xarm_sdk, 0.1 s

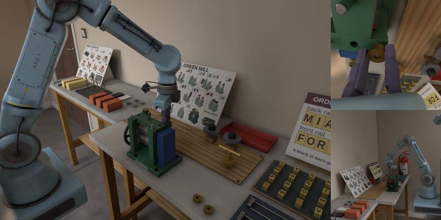R 480 -195 1033, 0 1 -100, 91 41 0, 23. Base. Camera 0 -670 1369, 64 64 -42, 71 -71 -1
arm.set_servo_cartesian([480.3, -194.6, 1033.1, 179.8, -0.7, 114.5])
arm.set_gripper_position(277)
base.move(0.0, 0.0, 0.0)

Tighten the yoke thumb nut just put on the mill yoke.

arm.set_servo_cartesian([483.0, -202.3, 1033.1, 179.3, -0.7, 85.5])
arm.set_gripper_position(174)
base.move(0.1, 0.0, 0.0)
